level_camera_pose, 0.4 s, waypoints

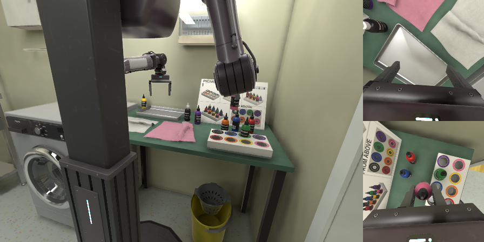R 265 129 779, 35 94 2, 5 0 -100, 36. L -131 177 1054, 0 100 0, -96 0 -28, 110. Base. Camera 343, 1 32 95, 100 -4 0
R566532445535594502505500400036 L467544514500600500404500472110 B500500500

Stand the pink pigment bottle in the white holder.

R566532445535594502505500400032 L467544513500600500404500472110 B511496373
